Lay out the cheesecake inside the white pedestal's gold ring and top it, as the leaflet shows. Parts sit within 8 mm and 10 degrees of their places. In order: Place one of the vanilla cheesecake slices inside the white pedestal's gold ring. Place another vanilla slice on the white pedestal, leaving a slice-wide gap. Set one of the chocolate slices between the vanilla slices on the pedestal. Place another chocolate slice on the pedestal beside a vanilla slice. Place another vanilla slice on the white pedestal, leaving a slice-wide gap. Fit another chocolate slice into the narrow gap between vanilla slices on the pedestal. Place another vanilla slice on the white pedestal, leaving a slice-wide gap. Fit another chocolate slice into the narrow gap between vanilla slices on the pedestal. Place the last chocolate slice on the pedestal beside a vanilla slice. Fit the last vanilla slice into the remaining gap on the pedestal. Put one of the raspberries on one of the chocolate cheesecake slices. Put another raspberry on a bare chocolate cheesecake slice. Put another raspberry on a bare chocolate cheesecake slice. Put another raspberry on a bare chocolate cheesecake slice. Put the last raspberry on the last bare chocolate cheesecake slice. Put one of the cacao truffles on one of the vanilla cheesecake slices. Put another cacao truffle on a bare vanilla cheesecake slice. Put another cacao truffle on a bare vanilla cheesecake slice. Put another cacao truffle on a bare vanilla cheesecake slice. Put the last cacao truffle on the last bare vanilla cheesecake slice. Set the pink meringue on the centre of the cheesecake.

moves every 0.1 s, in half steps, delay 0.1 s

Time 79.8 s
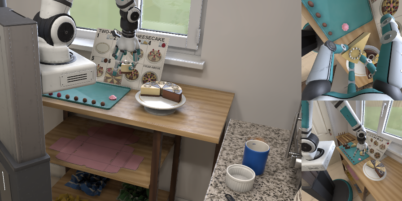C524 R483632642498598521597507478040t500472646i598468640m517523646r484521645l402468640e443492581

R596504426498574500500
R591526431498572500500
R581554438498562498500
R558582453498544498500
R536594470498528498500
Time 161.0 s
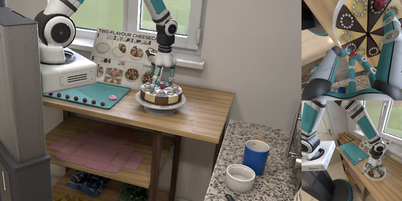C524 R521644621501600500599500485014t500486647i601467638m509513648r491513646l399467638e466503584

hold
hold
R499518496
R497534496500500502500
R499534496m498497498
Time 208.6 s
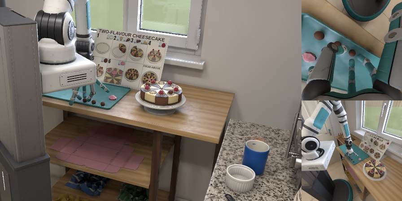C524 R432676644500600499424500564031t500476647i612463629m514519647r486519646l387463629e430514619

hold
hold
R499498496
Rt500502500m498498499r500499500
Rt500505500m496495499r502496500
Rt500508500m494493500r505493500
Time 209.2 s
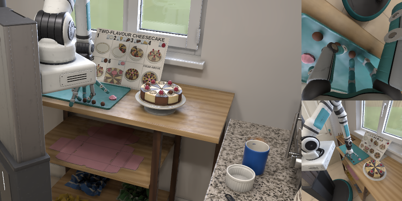C524 R432677644500600500424500565030t500477647i612463629m514518647r486519646l387463629e430515620

Rt500510500m493491500r506491500
Rt500505500m497496500r504494500
Rt500500499m500499499r503496500
Rt500504497i499501501m497496497r502498498l501500501
Rt500506497i495502504l503501503
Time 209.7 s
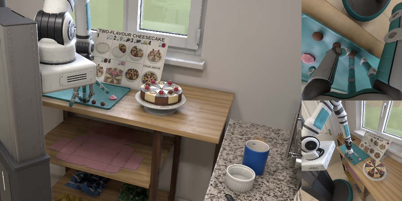C524 R432677644500600500424500565017t500483647i612463629m510513647r490513648l387463629e430515620

Ri494502505l504501504
Rt500505498l504502504
Ri496501503l504501503
Ri496501503r502497498
hold
R500496498i497501503l503501503
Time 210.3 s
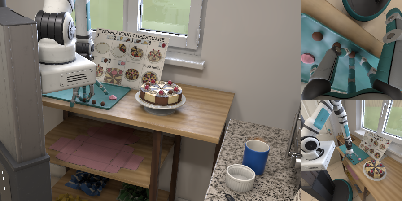C524 R432677644500600500424500565016t500484647i605466635m509513647r490513647l393465635e430515620

R500480498i497501502l505502503
R502456498
R512426500500502500500l501501501
R526404499500506500500l500500501
R552402503500514500500
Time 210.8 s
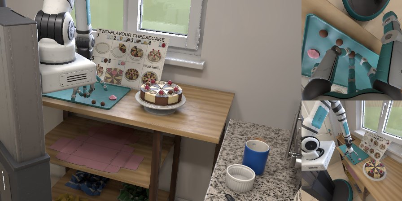C524 R434666644500600500424500565016t500484647i601467638m509513647r490513647l397467637e430504609

R576412508500520500500l501500500
R597434510500526500500l497499497
R611452512500530500500
R619470513498532500500
R621482513498534498500
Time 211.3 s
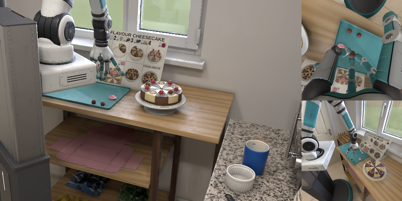C524 R457647647499600501441499580016t500484647i601467638m509513647r490513647l399467639e440498596

R621486513500534498500
R621486513500532498500
R624488512500532498500
R621488513500532498500
R621488513500534498500
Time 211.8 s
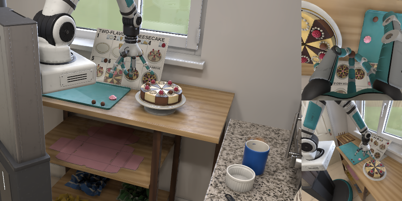C524 R487644651499600500465500594016t500484647i601467638m509513647r490513647l399467639e451502597

R619490513500534498500
R614494510500530498500
R598500508500526498500
R566506504500518498500
R532510502500510498500
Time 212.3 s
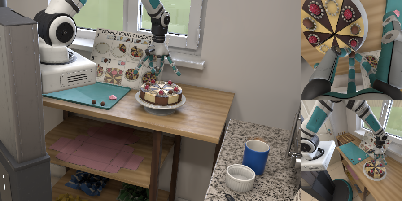C524 R519643655500600500495500600016t500484647i601467638m509513647r490513647l399467639e467513600

R510506499
hold
hold
hold
hold
R499516496
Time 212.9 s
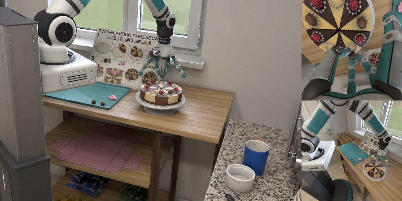C524 R522644655500600500497500600016t500484647i601467638m509513647r490513647l399467639e468514601

R499534496
R501534496
R501522496
R499510496
hold
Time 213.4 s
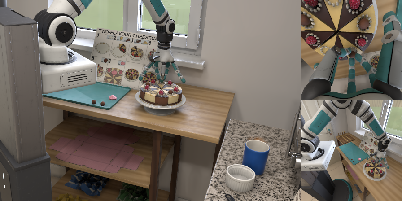C524 R522651655500600500497500600016t500484647i601467638m509513647r490513647l399467639e470517603

hold
hold
Rt500502499m499498499r501499499l497499498
R500500498t500499500m500499500r500499500l499500500
Rm500501500r500501500
Rm500501500r499501500
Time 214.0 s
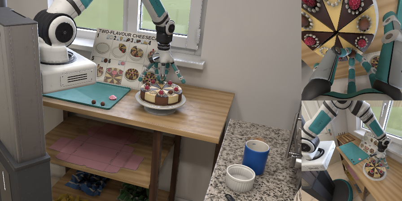C524 R522651655500600500497500600018t500483647i601467638m510513647r490513647l398467638e470517603

Rt500499500m501502500l501500501
Rr499501500l502500501
Rt500495500i501500500m504505500r497504500l501500500
Rt500500499i504499497m501501500r500501500l495499497
Rt500497500i504499497m502503500r498503500l495499497
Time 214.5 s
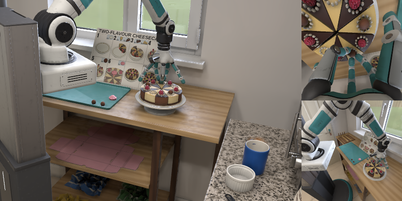C524 R522651655500600500497500600024t500480647i602467637m512516647r488516647l400467639e470517603

R501494496t500496500i506498495m502503500r498503500l493498495
R499480496t500496500i506498495m502503499l493497494
R495466495502502500500i505498496l494498494
R463462487502522500500i504499497l495498495
R426468477500546500500i503499498
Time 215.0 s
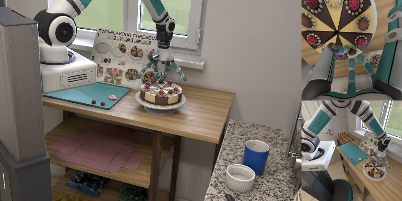C524 R521648655500600500498500600031t500476647i609464632m514519647r486519647l391464632e469515601

R399486471500562500500i502499498
R387504467500568502500
R387518466500570502500
R387522466500570502500
R387524466500572502500
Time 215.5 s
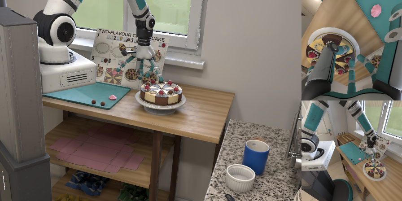C524 R496646648501600500550499587032t500476647i612463629m514520646r486519647l388463630e456504597

R387524466500572500500
R389528466500570500500
R391534468502568502500
R403542470502562502500
R419546474500552502500
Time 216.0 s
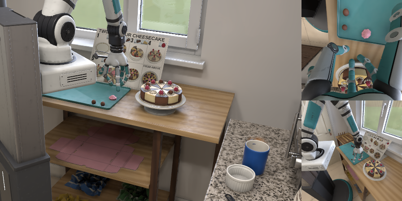C524 R466654640501600500592499539032t500476647i612463629m514520646r486519647l388463629e445500598

R448540483500532502500
R477528491500514500500
R495514495
hold
R500498498502500502500
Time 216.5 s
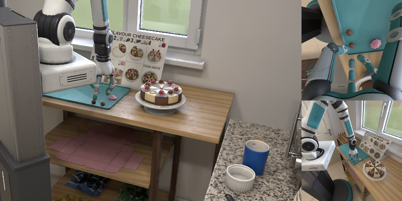C524 R454663636501600500599499514032t500476647i612463629m514520646r486519647l388463629e442504605

hold
hold
hold
R497522496
R497546496
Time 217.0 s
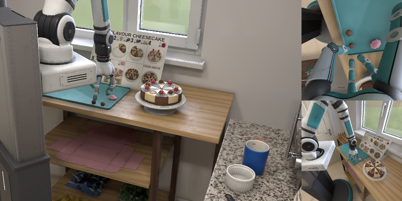C524 R454663636500600500599500514032t500476647i612463629m514520646r486519647l388463629e442504605

R496554498
R500548498
R501536496
R501522496
R498508498
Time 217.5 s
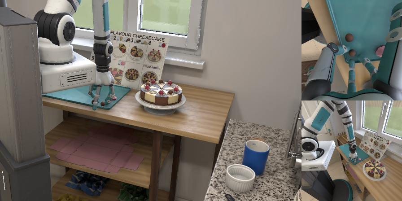C524 R454676636500600500599500514032t500476647i612463629m514520646r486519647l388463629e446514615

hold
R500498498
hold
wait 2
Rt500504500m498497500r502497500
Rt500508500m496495500r504494500
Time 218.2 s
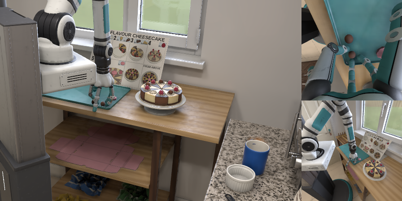C524 R454677636500600500599500514032t500476647i612463629m514520646r486519647l388463629e446515616

Rt500510500m495492500r506492500
Rt500506500m494491500r503495500
Rt500506500m497496500r504495500
Rt500503498m499499499r502497498
Rt500505496i498501503m499499497r503497497l504501503
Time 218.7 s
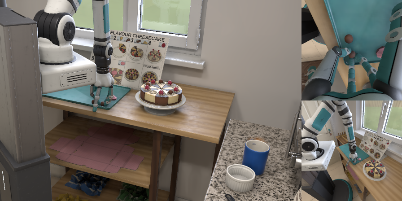C524 R454677636500600500599500514016t500485648i612463629m510514648r490513648l388463629e446514616

Rt500505496i497502503m498498497l505502504
Rt500504498i495502504l505502504
Ri494502505l503501503
hold
Ri496501503l503501503
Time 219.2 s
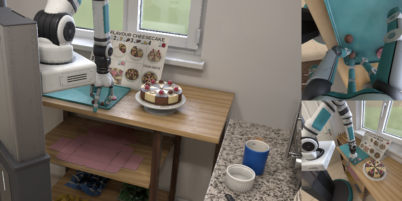C524 R454677636500600500599500514017t500485647i606465634m510514646r490514647l393465634e446515616

Ri495501504l505502504
R498488498
R500472498
R506448497
R518422498
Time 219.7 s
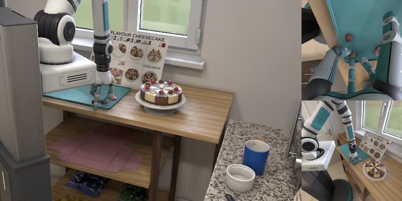C524 R454671636500600500599500514017t500485647i602466638m510514646r490514647l398467638e445510611

R540410501500498500500
R568416503498496500500
R588430505498494500500
R602444507500494500500
R608458508500492500500
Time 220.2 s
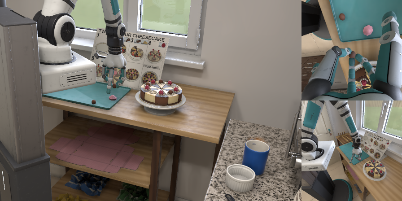C524 R470653637500600500598500517017t500485647i602467638m510514646r490514647l398467638e445500597

R612468508498492498500
R614474508498492498500
R614474508500492498500
R612474506500492500500
R612474506500492500500
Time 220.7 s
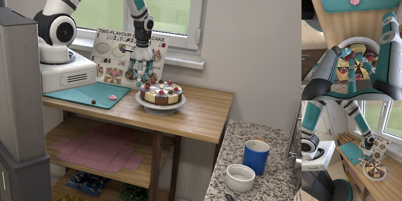C524 R500645640500600500597500525017t500485647i602467638m510514646r490514647l398467638e456502593

R614478506500492498500
R614482508500492498500m499498499r501496499
R608490508500494498500
R598504506500494498500
R572514503500494498500
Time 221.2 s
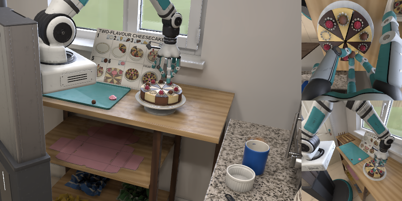C524 R532641643500600500595500532017t500485647i602467638m510514646r490513647l398467638e472512594

R538518501
R510512497
R500504498
R498500498
hold
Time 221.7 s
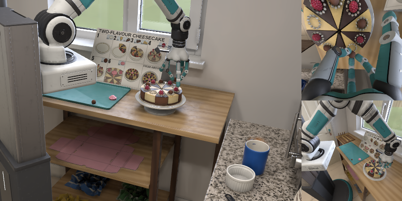C524 R537644643500600500594500533017t500485647i602467638m510514646r490513647l398467638e475516595

Rr503497498
hold
hold
R498516498
R498534498
R498534498
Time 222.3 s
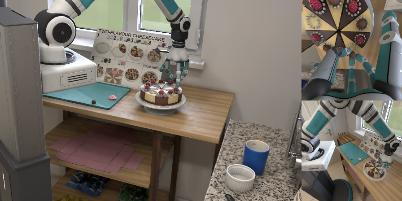C524 R537647643500600500594500533017t500485647i602467638m510514646r490513647l398467638e476518596

R499522496
R499510496
hold
hold
hold
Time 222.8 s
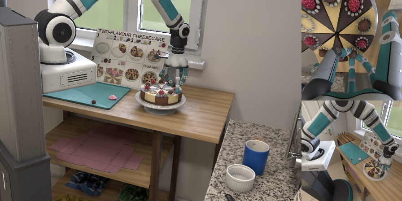C524 R537651643500600500594500533017t500485647i602467638m510514646r490513647l398467638e477519597

R500500498t500502499m499499500r501498499
Rt500501500m500499500r500499500
R501500496t500499500m500501500r500501500
Rm501501500r499501500
Rt500499500
Rt500498500m501501500r499502500
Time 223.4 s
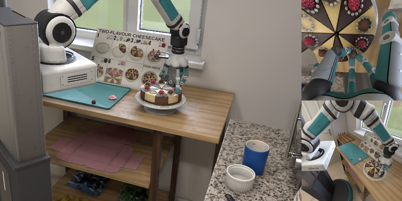C524 R537651643501600500594500533019t500483647i602467638m511515647r490514647l398467638e477520597

Rt500495500i501500499m503504500r496505500l499500500
Rt500495499i506498496l495498496
Rt500500499i508498494m499500500r500500499l493498494
Rt500498500i508498494m500501500r500500499l496498496
R498494498t500497500i506499495m501502500r499501500l492497493
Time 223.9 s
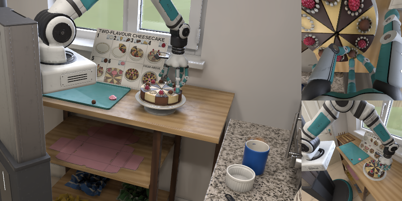C524 R537652643500600500594500533028t500479647i606465635m513518647r487518647l395466636e477520597

R498482498i504499496m502502500r498502500
R496466498
R466458498502502502500i502499498
R426460495502506502500i504499496
R396474493500510500500i504499496
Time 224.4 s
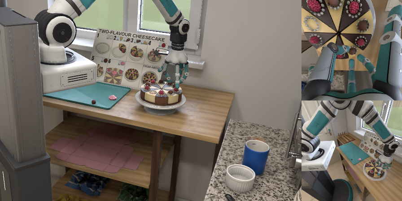C524 R535646643500600500595500533032t500476647i610465632m514519647r486519647l388463630e474516596

R384490493500512500500
R380502495500514502500i503499497
R382508495500514502500
R382512493500512500500
R380512493500512500500
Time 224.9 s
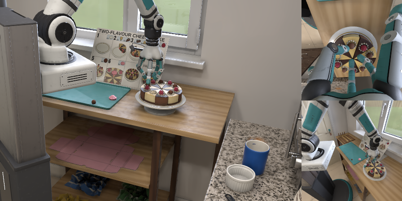C524 R505644642500600500598500522032t500476647i611464631m514519647r486519647l387463629e459504594

R378512493500512502500i502499498
R380512493500512502500
R380514493502512502500i501499499
R380514493502512502500
R382522493500512502500
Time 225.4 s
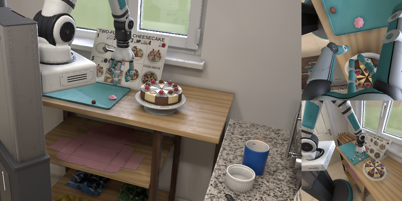C524 R472648641500600500599500511032t500476647i613463629m514519647r486519647l387463629e445498594

R386532494500512502500
R404548494502510502500
R424560494502508502500
R454552494
R482534496500502502500
